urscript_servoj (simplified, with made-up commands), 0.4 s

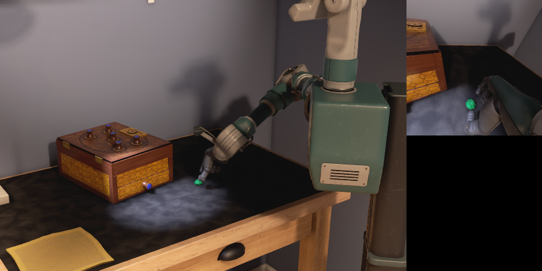R joints 65 78 -98 128 -157 87 -24, 438 -357 29, 44 5 -90, 13 -99 0, 25, tips 17 19 107, 16 75 108, 6 44 74, -10 41 66, -21 39 59. Torso joints 744. Camera 148 1267 759, 16 -93 -34, -99 -17 0
servoj([1.1418, 1.3583, -1.7089, 2.2326, -2.7401, 1.5127, -0.4128])
rq_move(189)
set_thumb([0.017, 0.019, 0.107])
set_index([0.016, 0.075, 0.108])
set_middle([0.006, 0.044, 0.074])
set_ring([-0.010, 0.041, 0.066])
set_little([-0.021, 0.039, 0.059])
set_torso([0.744])

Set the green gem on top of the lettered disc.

servoj([1.1321, 1.3561, -1.7143, 2.2242, -2.7501, 1.4976, -0.4107])
set_thumb([0.016, 0.019, 0.107])
set_index([0.016, 0.074, 0.108])
set_ring([-0.010, 0.040, 0.065])
